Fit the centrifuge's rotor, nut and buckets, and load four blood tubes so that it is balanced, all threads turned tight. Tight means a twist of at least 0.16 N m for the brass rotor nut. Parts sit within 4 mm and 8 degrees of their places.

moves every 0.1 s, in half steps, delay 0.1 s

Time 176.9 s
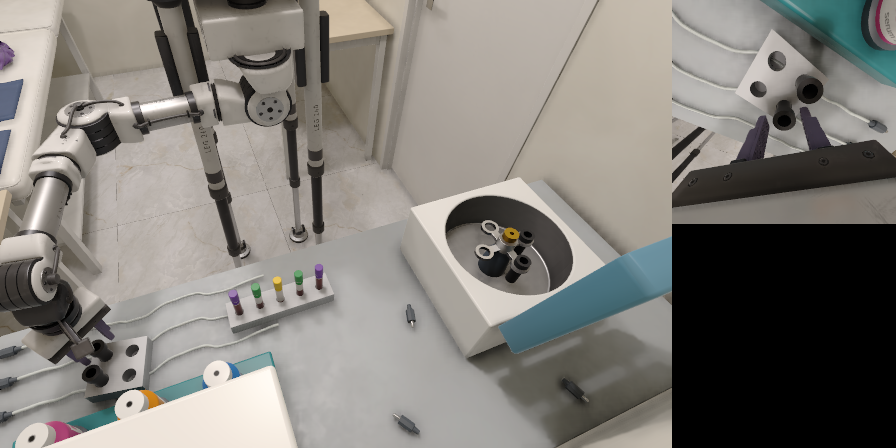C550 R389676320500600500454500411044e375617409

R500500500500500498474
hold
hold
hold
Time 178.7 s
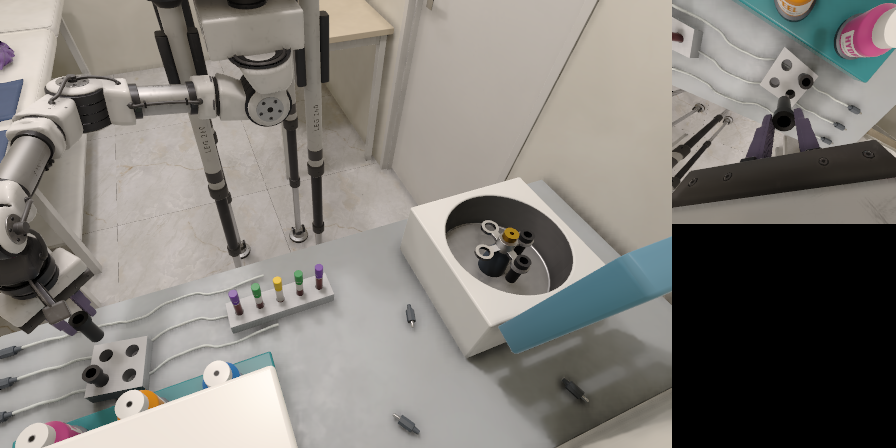C550 R395646322500600500454500411028e377603409

R589434522
R597448523
R603462525
R607472525
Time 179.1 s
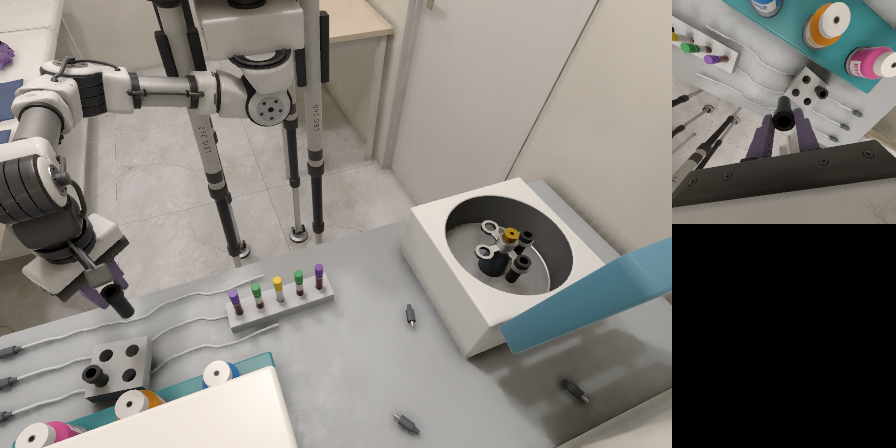C550 R414633326500600500455500411028e380594409

R609480525500498500500e519486473
R611488525
R611494525
R611498527
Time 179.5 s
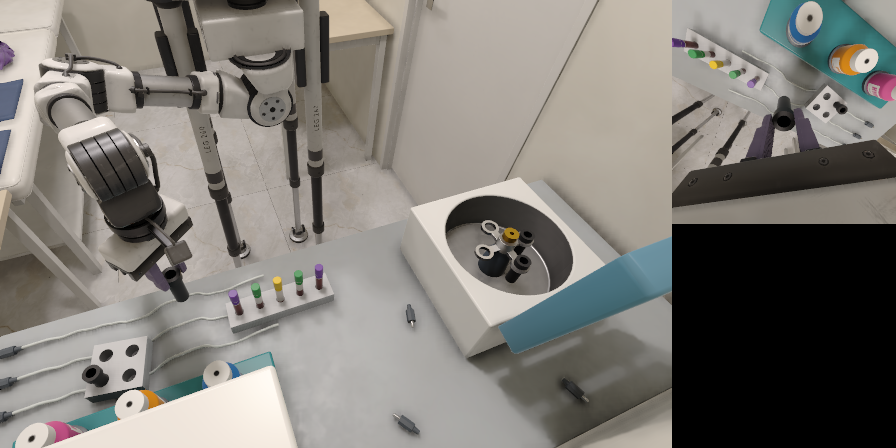C550 R440629333499600500455499411028e385589402

R611500527502498498500
R611500527
R611500527
R611500527500498500500
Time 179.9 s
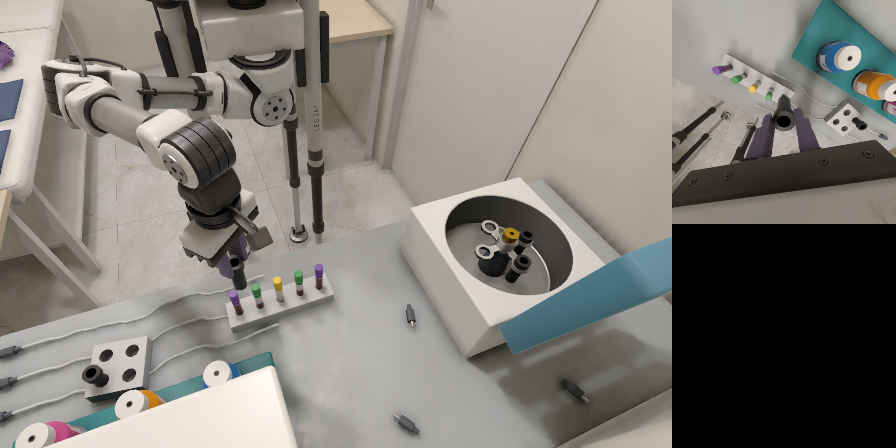C550 R461629338500600500456500410028e391587395

R611500527
R611500527
R611500525e563498444
R611500525500498498500e568514438
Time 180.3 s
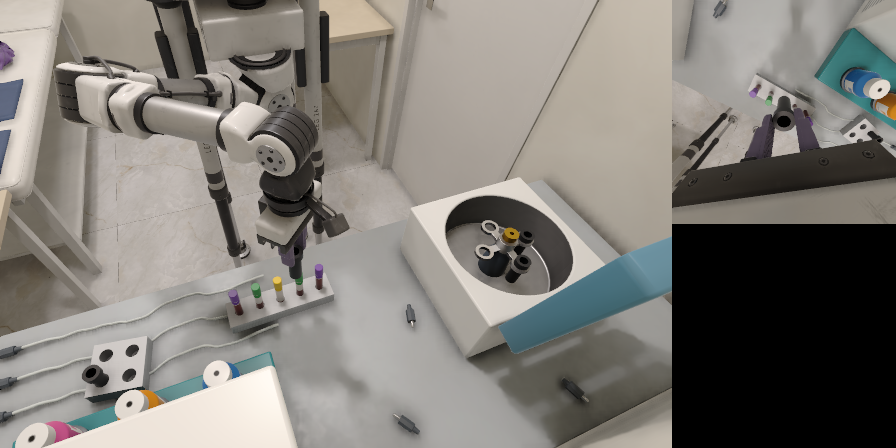C550 R487629345499600500457500410028e406582382

R611500525e575506444
R611500527e583490454
R611500527e591490458
R611500527498498498500e593514454
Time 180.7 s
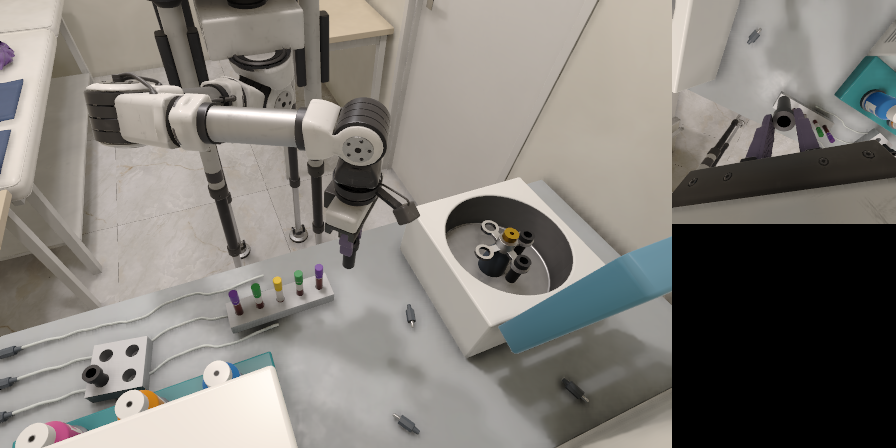C550 R511629351499600500458500409028e424582371

R611500527e597518457
R611500527
R611500527500500500500
R611498527500498500500
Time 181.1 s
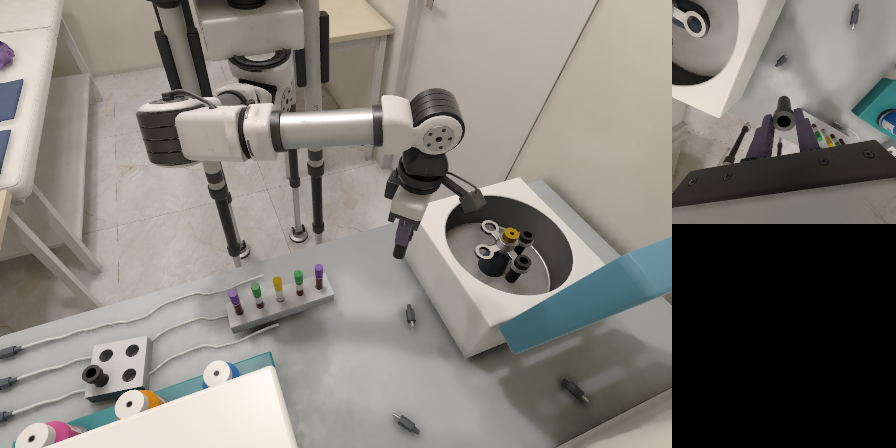C550 R532629356500600500458500409028e440584365

R611498525
R611500525
R611502527
R609506527
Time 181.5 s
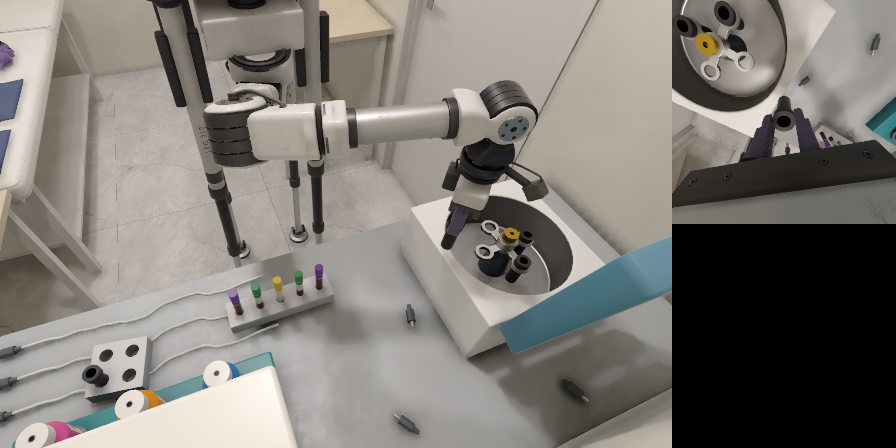C550 R558629362499600500459500409028e469583365

R599518523500498498500
R583534520
R552542513
R524542505
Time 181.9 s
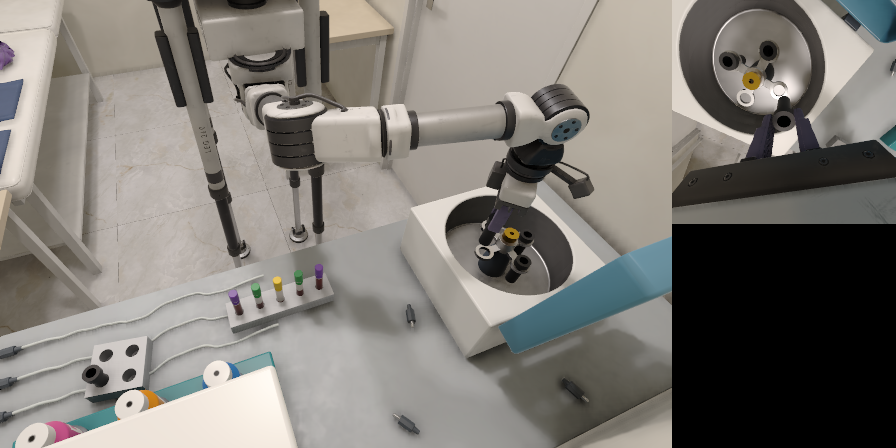C550 R575634367499600500460500408028e484585367

R506526500
hold
hold
hold
hold
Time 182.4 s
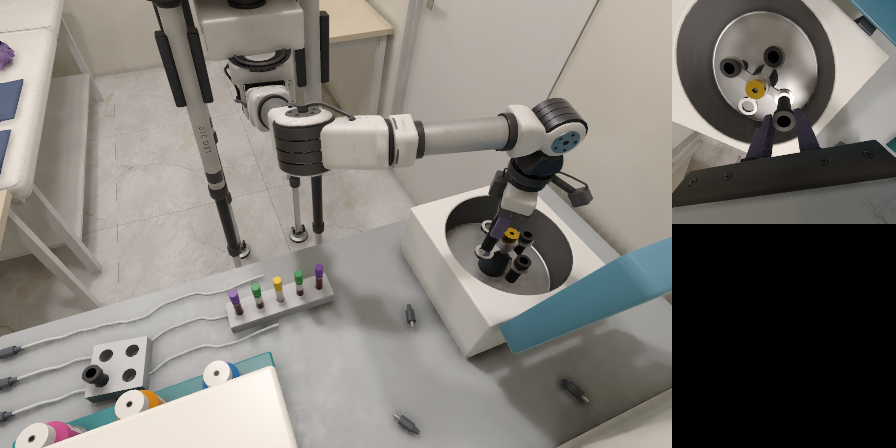C550 R577639367500600500460500408028e487588367

R500506500
R502512500
R502516498502500500500
R500516500
R500516500
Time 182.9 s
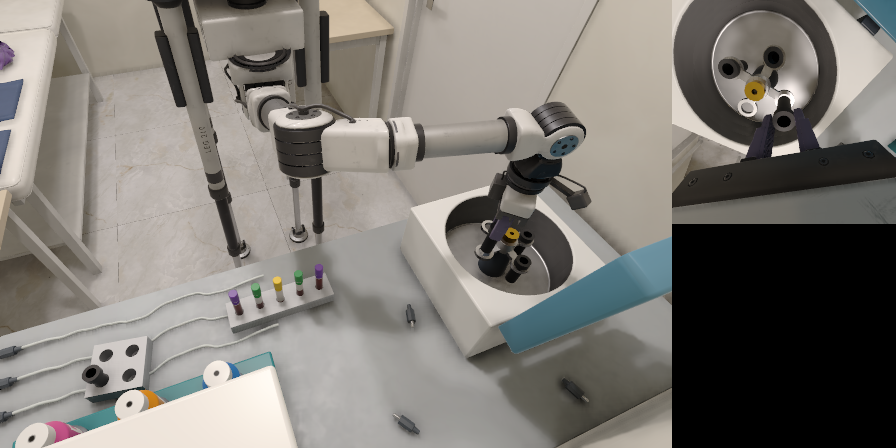C550 R577641367500600501460501408028e487589366

R500512500
R500508500
hold
hold
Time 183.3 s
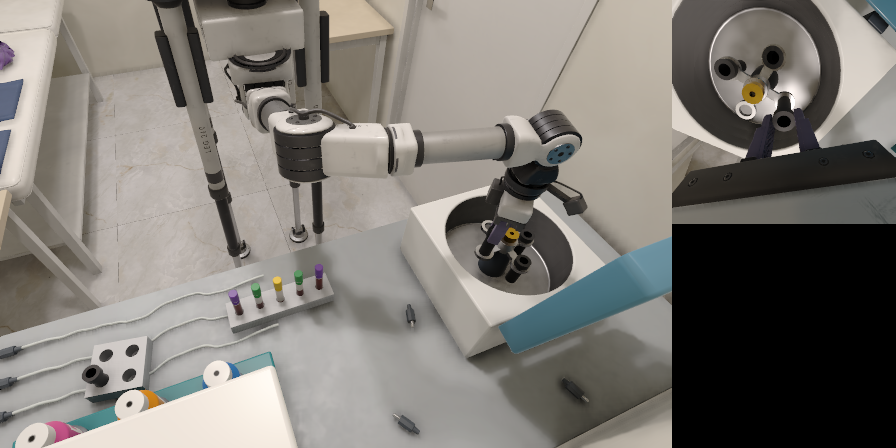C550 R577643367500600501460501408028e487590366

hold
R500516500
R500536500
R500548498
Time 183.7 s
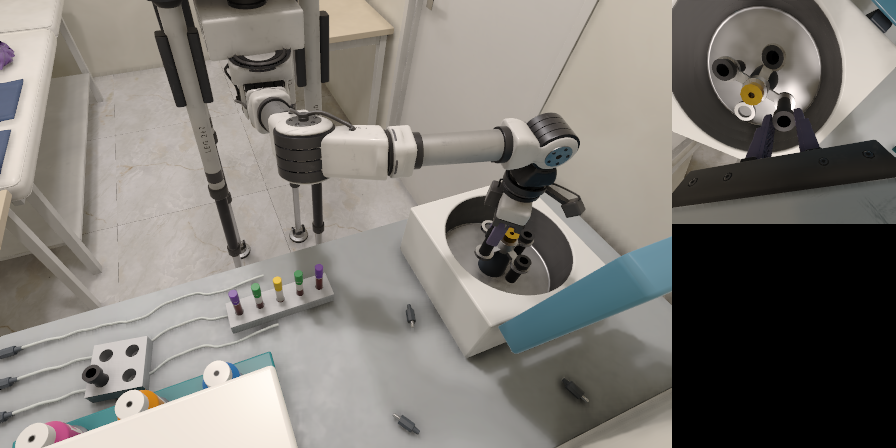C550 R577647367500600501460501408028e486592365

R500550500
R500542500
R500530500500500500510
R500514500500500500509
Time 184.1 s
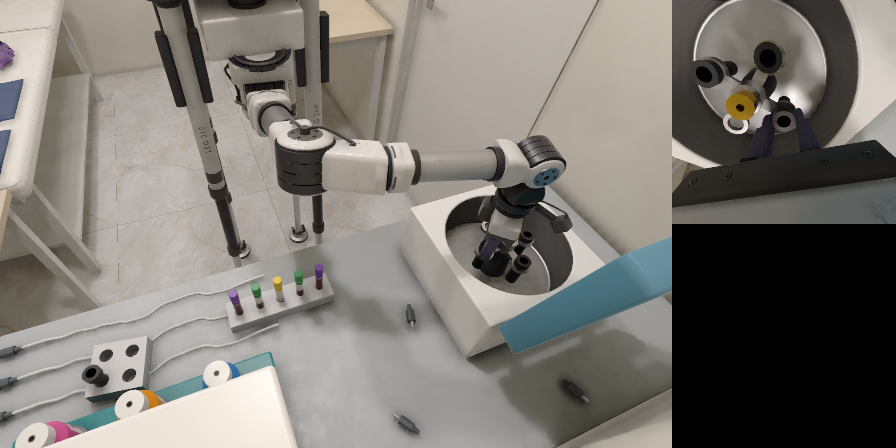C550 R577655367500600501460501408028e486595364

hold
hold
hold
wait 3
R500478500
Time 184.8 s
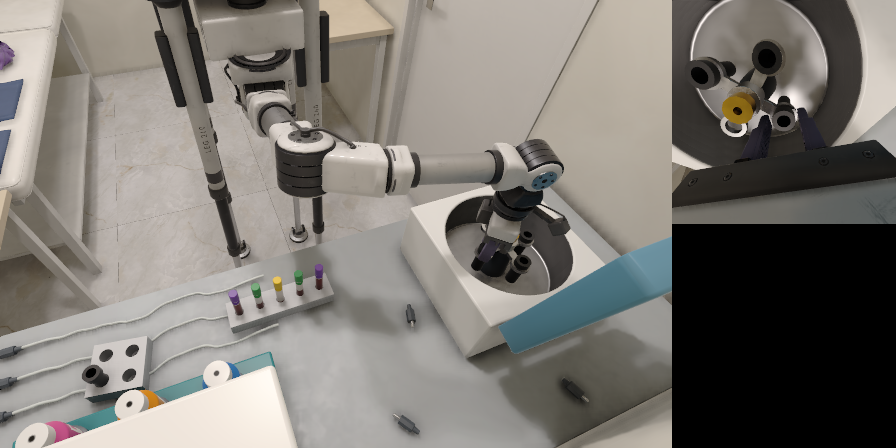C550 R577656367500600501460501408037e486596364

R494456498500500500507
R474448493
R448456483
R419470474
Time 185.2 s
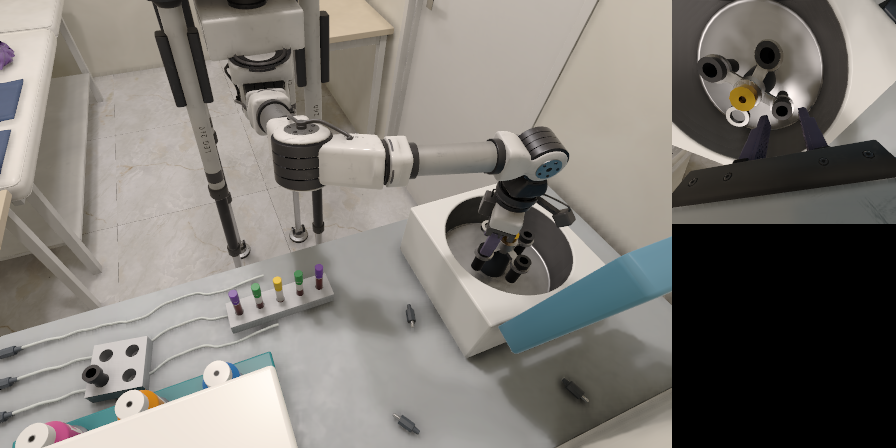C550 R575649366500600501460501408044e484592364

R401484469
R391494467
R389498467
R391500467
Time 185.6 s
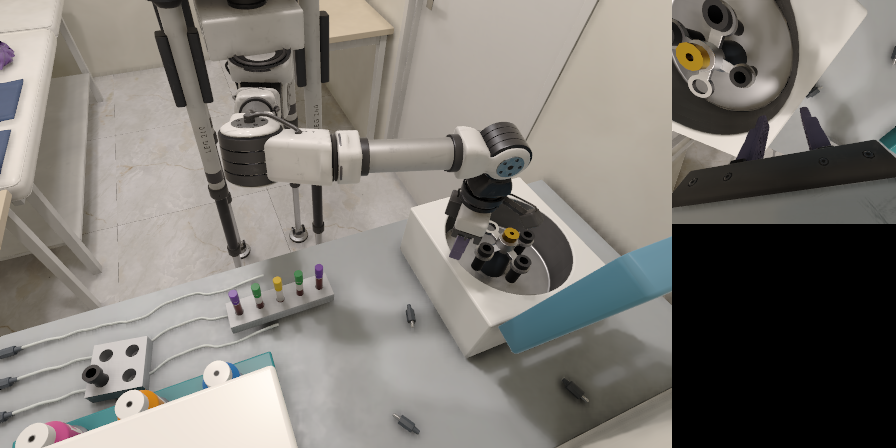C550 R552645359500600501460501408044e459589361

R391502467500500502500
R391502467e398508511
R391500467e400512517
R391500465
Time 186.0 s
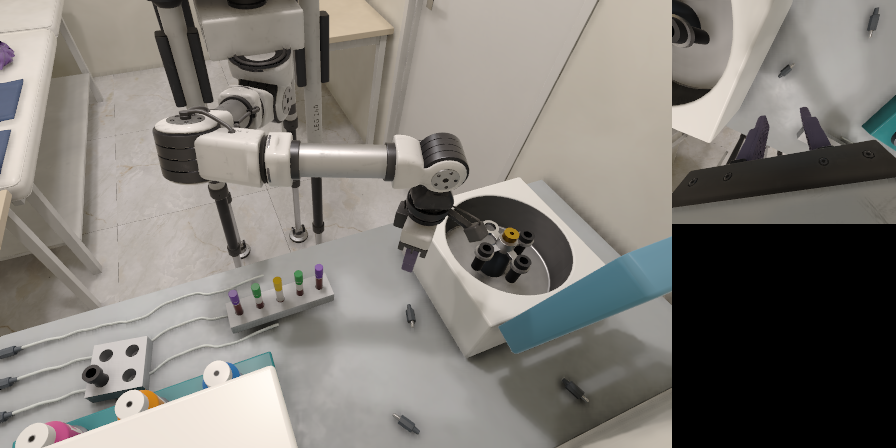C550 R532645353500600500460500408044e442589363

R391500465
R391500467
R391500467
R391500465
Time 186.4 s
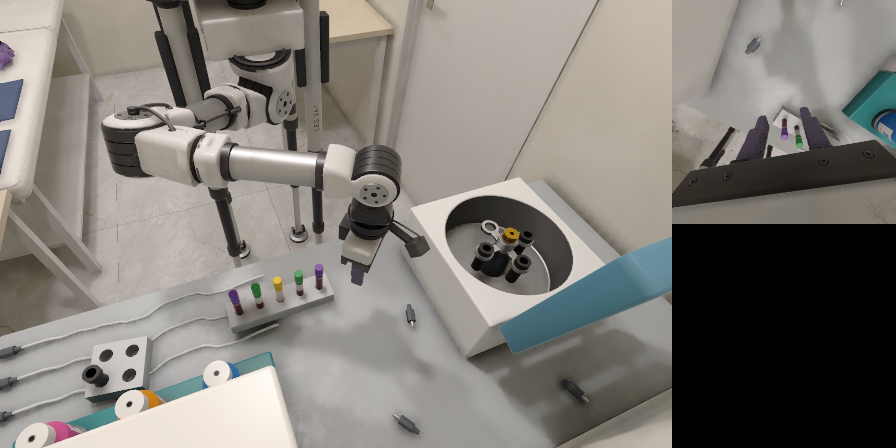C550 R505645344500600501460501408044e417592371

R391500467
R389500467
R389500467500498502500
R391500467
